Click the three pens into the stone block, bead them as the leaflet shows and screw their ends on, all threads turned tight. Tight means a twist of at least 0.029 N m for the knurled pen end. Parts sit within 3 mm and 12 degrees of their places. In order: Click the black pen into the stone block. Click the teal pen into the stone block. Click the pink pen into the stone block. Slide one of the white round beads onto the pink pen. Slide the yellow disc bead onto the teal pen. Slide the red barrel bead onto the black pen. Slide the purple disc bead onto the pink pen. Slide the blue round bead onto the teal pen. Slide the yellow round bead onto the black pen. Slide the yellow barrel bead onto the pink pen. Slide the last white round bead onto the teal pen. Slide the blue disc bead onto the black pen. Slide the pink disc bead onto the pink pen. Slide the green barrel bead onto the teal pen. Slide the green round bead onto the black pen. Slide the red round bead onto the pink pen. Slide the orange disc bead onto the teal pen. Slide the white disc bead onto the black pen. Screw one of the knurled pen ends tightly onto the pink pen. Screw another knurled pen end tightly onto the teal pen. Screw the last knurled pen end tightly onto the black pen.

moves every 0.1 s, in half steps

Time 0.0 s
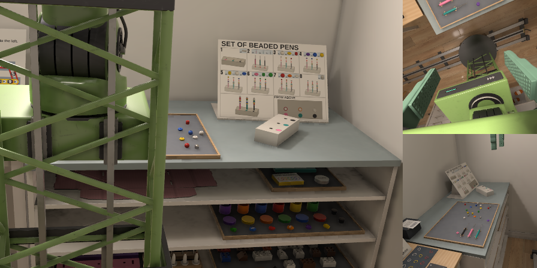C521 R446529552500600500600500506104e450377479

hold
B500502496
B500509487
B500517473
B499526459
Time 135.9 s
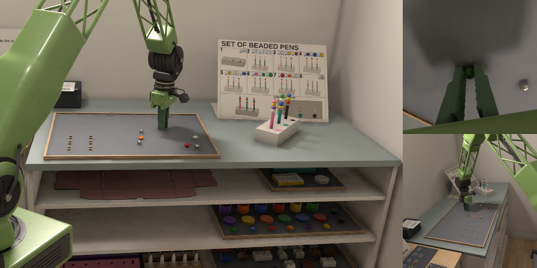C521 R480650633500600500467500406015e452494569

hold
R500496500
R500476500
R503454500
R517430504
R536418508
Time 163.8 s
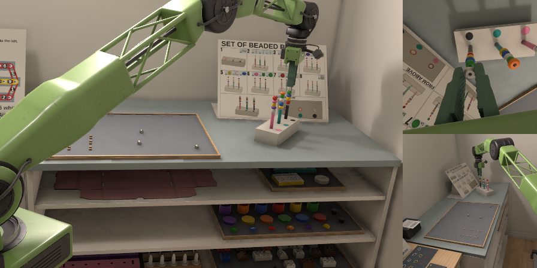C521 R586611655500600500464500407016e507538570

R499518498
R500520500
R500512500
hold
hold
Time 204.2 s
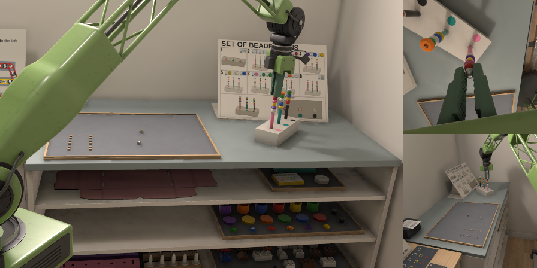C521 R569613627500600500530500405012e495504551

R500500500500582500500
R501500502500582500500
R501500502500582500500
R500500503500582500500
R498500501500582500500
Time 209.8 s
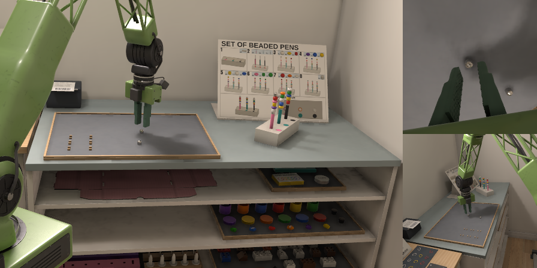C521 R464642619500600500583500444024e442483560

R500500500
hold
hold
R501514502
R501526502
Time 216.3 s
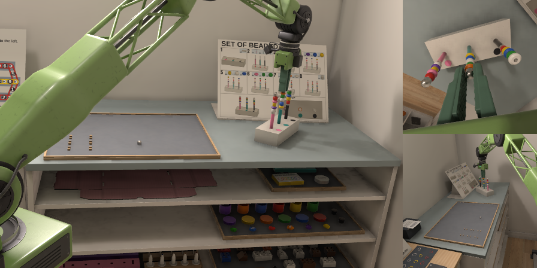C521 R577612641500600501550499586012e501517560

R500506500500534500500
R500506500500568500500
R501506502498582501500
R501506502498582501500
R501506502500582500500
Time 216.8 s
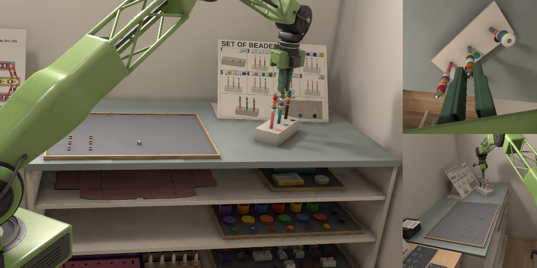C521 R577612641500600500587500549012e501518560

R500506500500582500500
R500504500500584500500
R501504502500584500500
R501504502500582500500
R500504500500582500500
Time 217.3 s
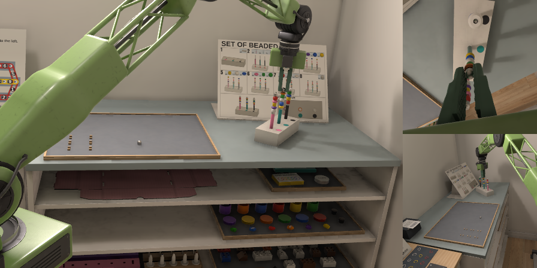C521 R577612641500600500597500475012e501518560

R500504500500582500500
R501504502500582500500
R501504502500584500500
R498504501500584500500
R500504500501582502500
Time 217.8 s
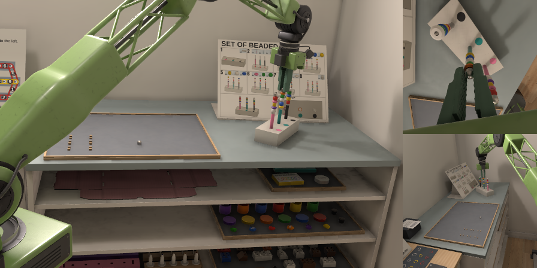C521 R577612641500600500554499416012e501518561

R501504502501582502500
R501504502500582500500
R498504501500584500500
R498504501500584500500
R501504502500582500500
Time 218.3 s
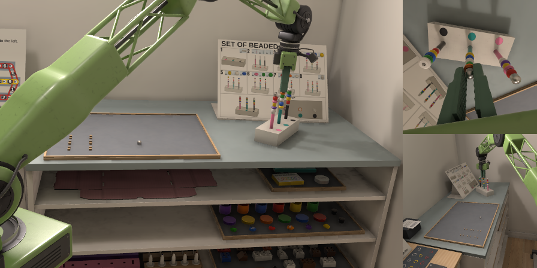C521 R577612641500600500481500402012e501518560

R500504503500582500500
R500504500502582499500
R498504501502582499500
R501504502500584500500
R501504502501584502500
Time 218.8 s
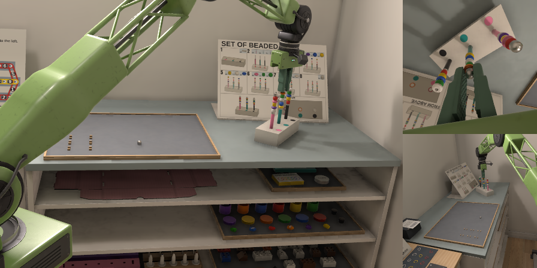C521 R577612641500600500419500441012e501518560

R501504502501582502500
R500504503500582500500
R500504503500582500500
R501504502500582500500
R501504502500582500500
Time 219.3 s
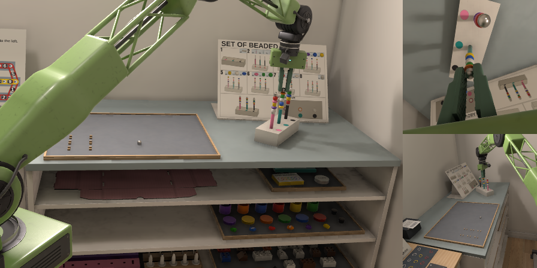C521 R577613641500600500401500513012e501518560

R500504503500580500500
R500500500502556499500
R501496502
R501494502
R501494502500500500500
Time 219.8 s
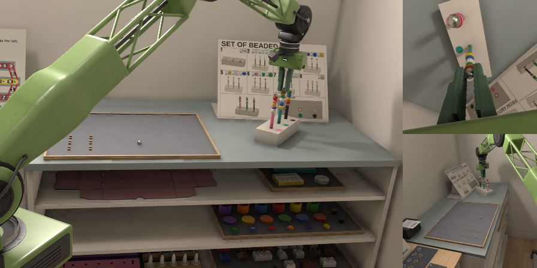C521 R577613641500600500413500550012e501518560

hold
hold
R501494502500500500510
R501494502500500500508
hold
hold
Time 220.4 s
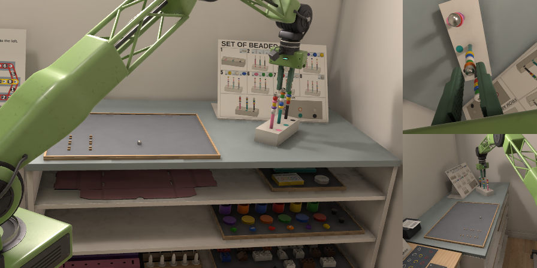C521 R577612641500600500414500550020e501518560

R500502500500488500500
R500500500500456500500
R500500500500428500500
R500500500500418500500
R500502500500416500500
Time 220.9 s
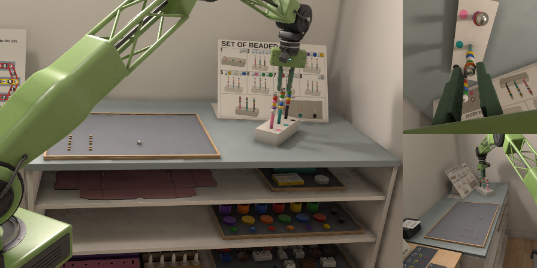C521 R577612641500600500400500501020e501518560

R498502501500416500500
R500500500500418500500
R500500500500418500500
R500500500500416500500
R500500500500416500500
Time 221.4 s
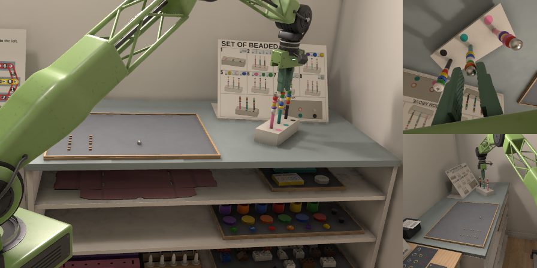C521 R577612641500600500428500431020e501518560

R500500500500418500500
R500500500500418500500
R500500500500416500500
R500500500500416500500
R500500500500418500500
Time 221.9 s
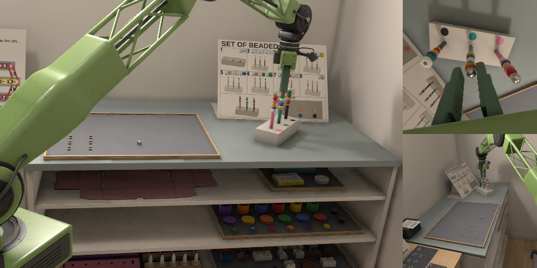C521 R577612641500600500496500400020e501518560

R500502500500418500500
R500500500500416500500
R500500500500416500500
R500500500500418500500
R499500498500418500500
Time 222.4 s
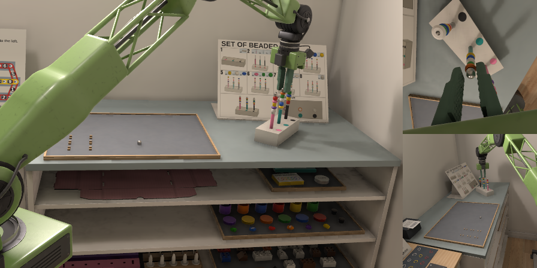C521 R577612641500600501567500425020e501518560

R500500500500418500500
R500500500500416500500
R500500500499416498500
R500500500499418498500
R500500500500418500500
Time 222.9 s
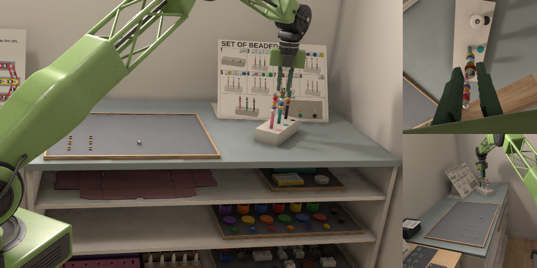C521 R577612641500600500600500493020e500517560

R500502500498416501500
R500500500500416500500
R500500500500418500500
R500500497500418500500
R500502500500416500500
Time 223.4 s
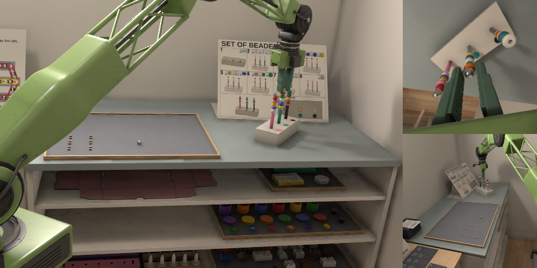C521 R577612641500600500577500564020e501518560

R500500500500416500500
R500500500500418500500
R500500500500418500500
R500500500500416500500
R500500500500416500500
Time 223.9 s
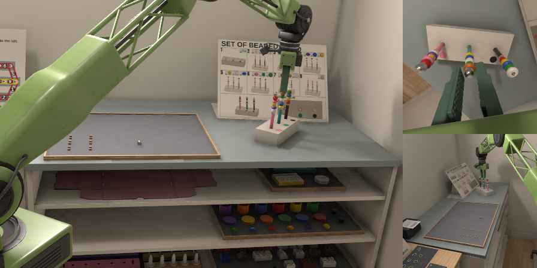C521 R577612641500600500510500600020e501518560

R500500500500418500500
R501500502500418500500
R500500500500416500500
R500502500500434500500
R500500500500468500500
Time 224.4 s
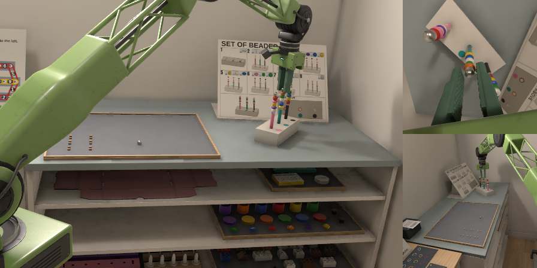C521 R577612641500600500446500584020e501518560

hold
hold
R500500500500500500489
hold
hold
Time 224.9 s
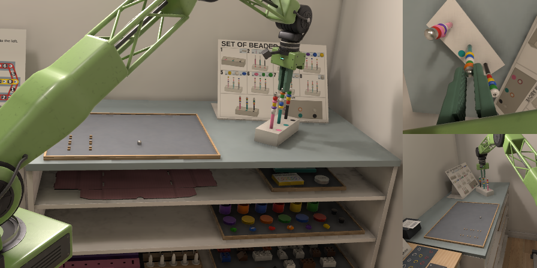C521 R577612641500600500445500583012e501518560

hold
R500500500500506500500
R500500500500536500500
R500500500500566500500
R500500500500580500500
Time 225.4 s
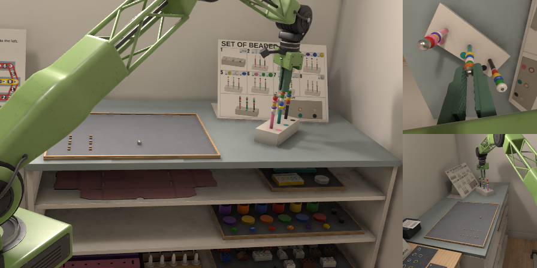C521 R577612641500600500474500597012e501518560

R498500501500582500500
R498500501500584500500
R498500501500584500500
R500500500500582500500
R498500501502582499500
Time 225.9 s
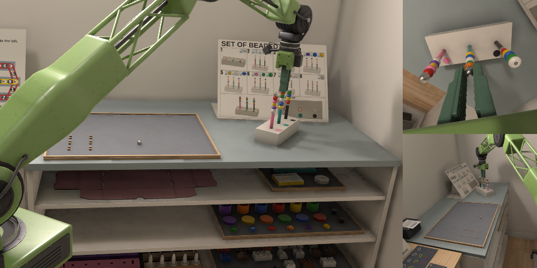C521 R577612641500600500542500591012e501518560

R498500501502584499500
R500500503500584500500
R500500503500582500500
R500500503500582500500
R500500503500584500500
